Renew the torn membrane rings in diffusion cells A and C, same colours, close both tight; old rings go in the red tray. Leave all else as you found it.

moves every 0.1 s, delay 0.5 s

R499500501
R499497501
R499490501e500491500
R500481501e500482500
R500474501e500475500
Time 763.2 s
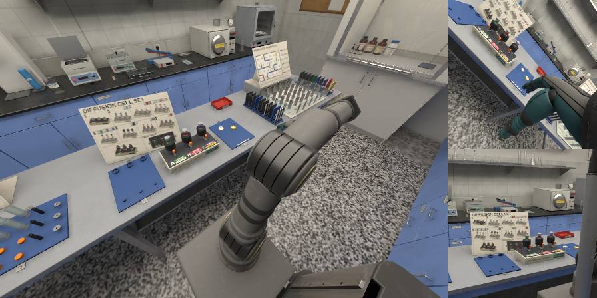C548 R561607355500600500437500578080t513490603i518589604m503590605e522553284

R500474500e500473500
R499479500e500477500
hold
R499495501
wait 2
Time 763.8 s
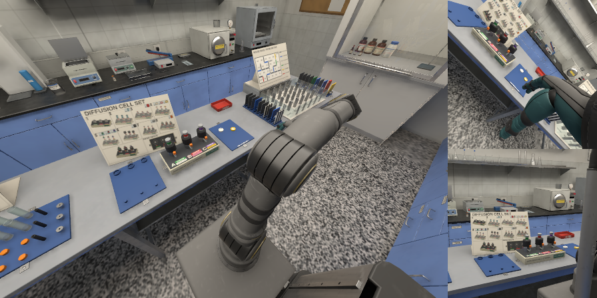C548 R561607355500600500437500578080t513490603i518589604m503590605e522553284

B502499500
B510495499
B524489498
B538483497
B546479497
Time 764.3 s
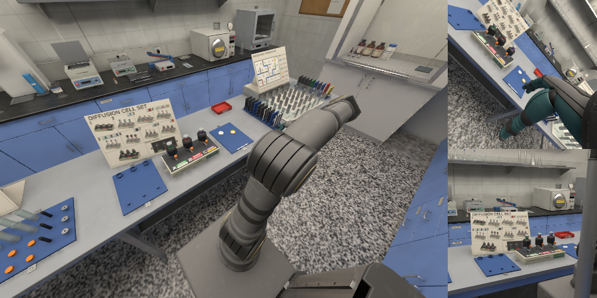C548 R561607355500600500437500578080t513490603i518589604m503590605e522553284

B548477496
B544479496
B535484497
B521491499
hold
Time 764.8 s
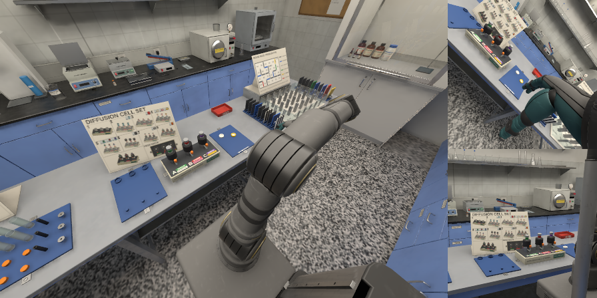C548 R561607356500600500437500578080t513490603i518589604m503590605e522553284

hold
hold
hold
hold
hold
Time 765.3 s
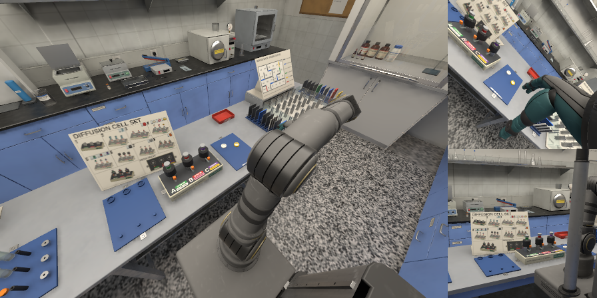C548 R561607355500600500437500578080t513490603i518589604m503590605e523553283

hold
R497500503
R485503512499497500500
R460509528498492500500
R425517546497486499500
